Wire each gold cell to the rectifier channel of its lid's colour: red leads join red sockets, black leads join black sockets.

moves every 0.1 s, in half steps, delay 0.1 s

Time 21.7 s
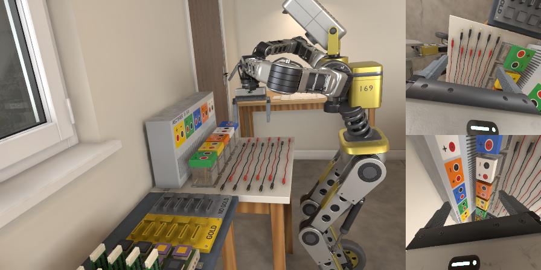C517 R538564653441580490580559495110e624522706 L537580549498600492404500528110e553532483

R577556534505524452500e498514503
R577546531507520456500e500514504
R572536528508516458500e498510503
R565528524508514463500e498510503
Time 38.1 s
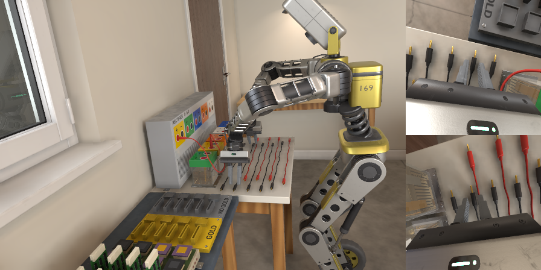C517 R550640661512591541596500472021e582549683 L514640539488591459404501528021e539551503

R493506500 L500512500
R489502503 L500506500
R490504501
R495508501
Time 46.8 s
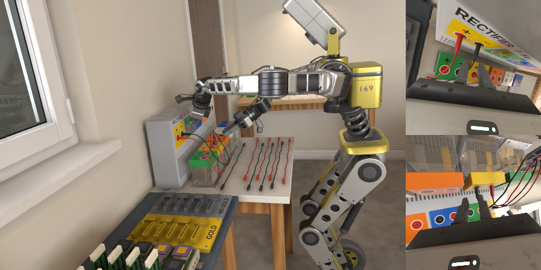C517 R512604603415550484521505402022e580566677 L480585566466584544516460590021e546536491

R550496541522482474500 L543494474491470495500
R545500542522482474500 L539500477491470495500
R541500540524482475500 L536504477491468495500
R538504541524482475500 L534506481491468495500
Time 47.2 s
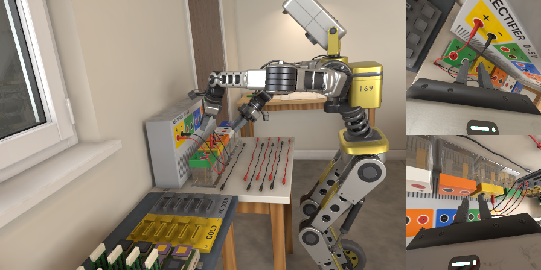C517 R524603612429569484537517409022e586550688 L490584560460587528491466594021e552532485

R534506541521484475500 L533510483491470495500
R530506541520484474500e518454517 L532514484492470493500
R528508540522482474500e513454510 L530514485492468493500
R527508541522482474500 L529516487491468495500e495486513
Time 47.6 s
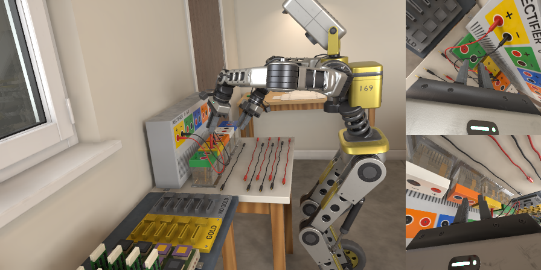C517 R530605621445583488552523418022e589541691 L497586556459590514469472591021e552531485

R527512541522482474500 L529522487490470494500
R525512540521482475500 L528522488491470495500
R523514539521482475500 L526524487491468495500
R522512538521484475500 L523526488491468495500
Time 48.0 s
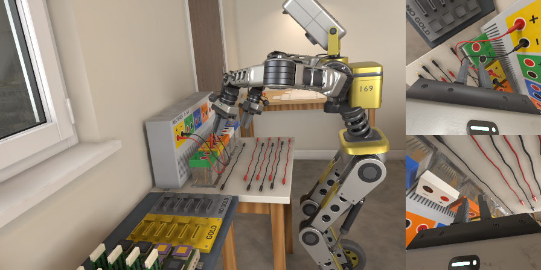C517 R535607629460592494565524428022e591537692 L502590554460592500451478584021e551529487

R519516539522484474500 L524530491491470495500
R517518538522482474500 L522532490491470495500
R515518537521482475500 L519534491491470495500
R514520539523482476500e486492485 L518536492491468495500
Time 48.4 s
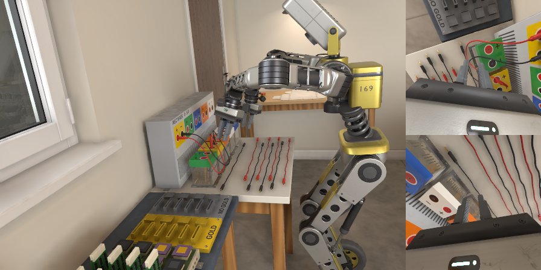C517 R540611638480598507579520442022e590535690 L507597551466593484430486570021e547530493

R513522538523482476500e482494480 L517540494491468495500
R509524536521482475500 L516544493491470495500
R506528536521484475500 L513548494491470495500e480512534
R506532536521484475500 L511552497491470495500e478514541
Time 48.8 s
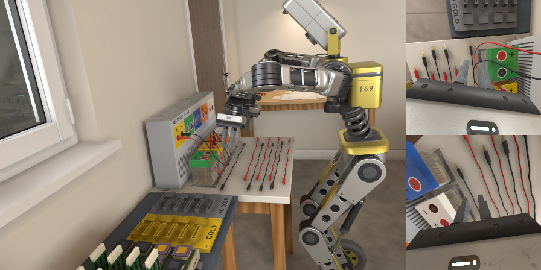C517 R542615645494598520588514454022e587534687 L510605550473592473417492555021e543531498

R503534534521482475500 L505560499491468495500
R498538531521482475500 L501568498491470495500
R492540525519484479500 L496570500493474496500
R489538519516488484500 L495566501495480497500
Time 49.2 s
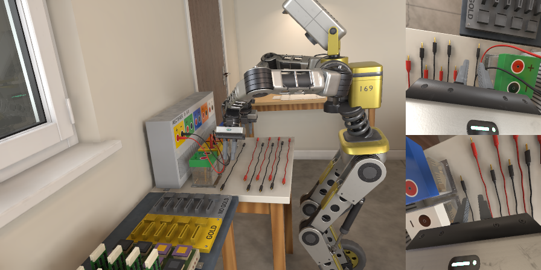C517 R542623652508593535594504467022e581538681 L511618550484591462406499535021e539536507

R490528513510494492500 L494550503498488499500
R492520505 L494532503
R495510501 L495516501500500500500
L497508501
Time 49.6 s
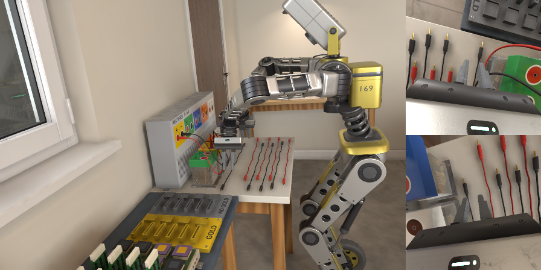C517 R540628654512591541596500471022e577543677 L510628550488591459404500528021e536543512

hold
R500500500
hold
hold
R510526522500498500539 L495526474500500500540
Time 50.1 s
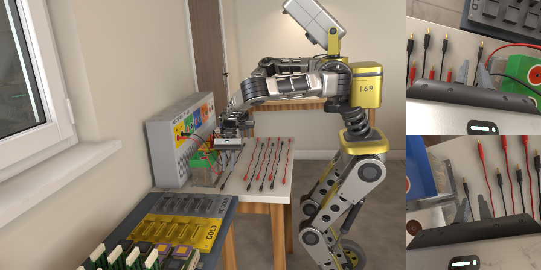C517 R540629654512591541596500471022e577543677 L510629550488591459404500528021e536544513

R519550543 L489550452
R519556543e510522518 L489556452e505522480
R509546528 L490546469e504516489
R503534515500500500500 L494536483e501514498
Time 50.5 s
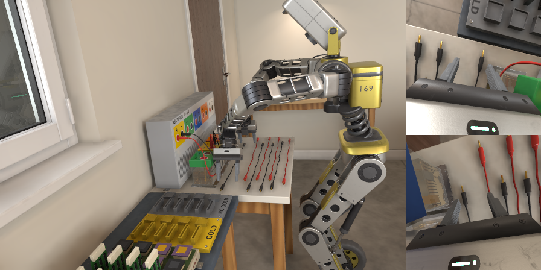C517 R543638661511591541596500472061e579547680 L508637542488591459404500528061e537547509

R503524506e504524505 L500526493
R501514503e504522505 L500512500
Re504518505 L500506500
R500504500
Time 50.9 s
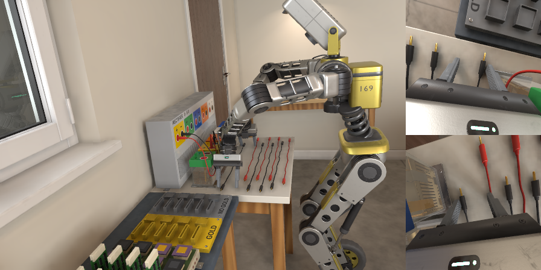C517 R543642663512591541596500472061e580551681 L507642541488590459404500528061e537550510

hold
hold
R500504500500500500460 L500502500500500500460
R500504500500500500460 L500502500500500500460
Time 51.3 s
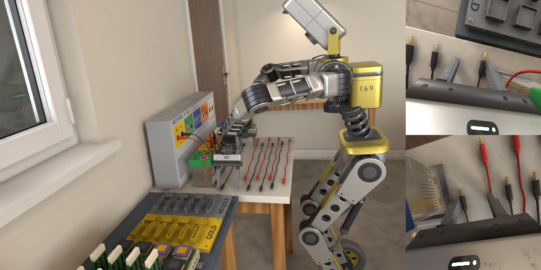C517 R543642663511591541596500472061e580552681 L507642541488591459404500528056e537550510

R500504500500500500460 L497502501500500500460
R499504502500500500472 L497502501
hold
hold
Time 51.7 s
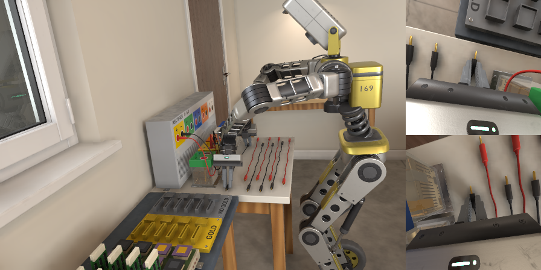C517 R543642663511591541596500472010e580552681 L507642541488590459404500528010e537550510

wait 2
R506474497 L508480498
R512442491 L515456497503500499500
R513414478498492503500 L519434499510494503500
R511406469496482507500 L521428501518490506500
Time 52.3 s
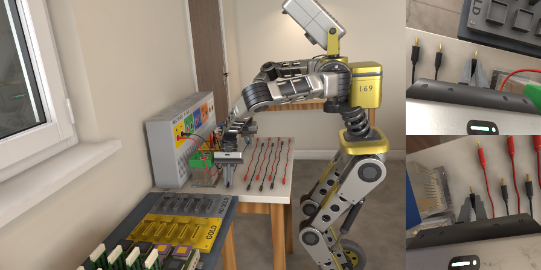C517 R545634661511591541596501473010e582546684 L509636540488591461404499528010e539545505

R502408462495476509500 L518428506526486506500
R494418455494472510500e509446501 L516434509530482508500
R485430450494470510500 L509444512530482508500
R479440448494470510500 L504452514530482508500e532482454
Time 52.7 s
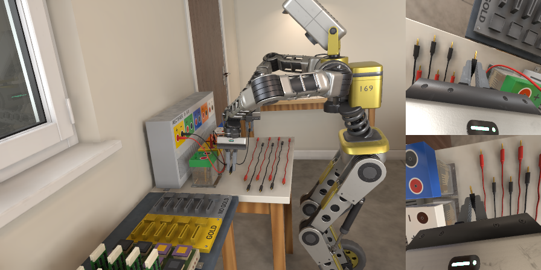C517 R545617654499592538599506488010e585537686 L513623542486596475402491518010e544541494

R476448451494470510500 L500458516533482508500
R474454450493470512500 L499462518532482509500
R470460448493470512500 L496466519532482509500
R468466448493470512500 L494470518532484509500
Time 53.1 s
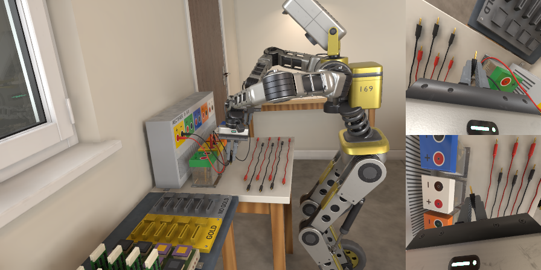C517 R540606643483593532598514510010e585531684 L513613545482598495402482501010e551539484

R467470450493470512500 L492472518532484509500
R464472451493470512500 L491474520532482509500
R463474453493470512500e494488487 L491478520532482509500
R461476452493470512500 L489480519532482509500
